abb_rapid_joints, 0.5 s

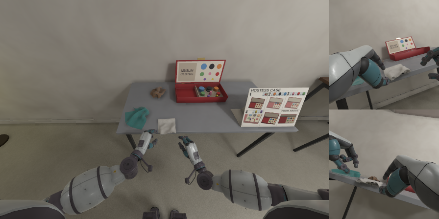R joints 27 54 -82 111 -92 -61 142, 465 -108 36, 77 44 -46, 52 0 86, 14, tips 22 34 153, 23 82 155, 9 54 93. L joints 11 47 -54 122 -58 -39 110, 488 61 61, 58 -43 -69, -77 -1 -64, 17, tips 21 -32 153, 23 -84 155, 9 -54 93. Torso joints 554. Base. Head 0 48. Camera 126 0 733, 67 0 -74, 0 -100 0
T_ROB_R: MoveAbsJ [26.8,53.7,-81.9,111.4,-92.2,-61.4,141.7], vmax, fine, tool0;
T_ROB_R: g_MoveTo 14.3;
T_ROB_R: Set_thumb [21.6,33.7,153.3];
T_ROB_R: Set_index [23.2,82.5,154.6];
T_ROB_R: Set_middle [8.9,54.4,92.6];
T_ROB_L: MoveAbsJ [11.4,47.1,-54.3,122.3,-57.6,-39.5,110.2], vmax, fine, tool0;
T_ROB_L: g_MoveTo 16.8;
T_ROB_L: Set_thumb [21.5,-32.0,152.9];
T_ROB_L: Set_index [22.6,-84.0,155.0];
T_ROB_L: Set_middle [9.0,-54.4,92.7];
Set_torso [554.4];
Set_base [0.0,0.0,0.0];
Set_head [0.0,47.9];

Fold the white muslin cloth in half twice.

T_ROB_R: g_MoveTo 14.5;
T_ROB_R: Set_thumb [21.0,33.4,152.5];
T_ROB_R: Set_index [23.1,82.3,154.6];
T_ROB_R: Set_middle [8.8,54.2,92.2];
T_ROB_L: MoveAbsJ [10.3,45.6,-53.2,119.9,-63.9,-37.8,114.7], vmax, fine, tool0;
T_ROB_L: g_MoveTo 17.5;
T_ROB_L: Set_thumb [21.4,-31.7,153.0];
T_ROB_L: Set_index [22.4,-84.3,154.9];
T_ROB_L: Set_middle [8.9,-54.5,92.0];
Set_base [-0.2,0.0,0.0];
Set_head [0.1,47.9];
